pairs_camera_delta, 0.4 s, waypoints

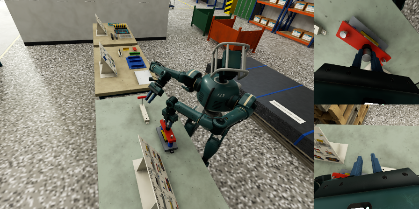R -63 -30 1152, -58 80 16, -59 -55 59, 26. L 81 144 1171, -6 76 65, 66 52 -54, 24. Base. Camera 1024, 6 -76 -65

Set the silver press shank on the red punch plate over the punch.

R: position x=+0 y=+0 z=+0 | L: position x=+0 y=+1 z=-1 rotation rx=-3.0 ry=+37.1 rz=+31.7 grip=-24 | base forward=+0 left=+0 turn_left=+0.0
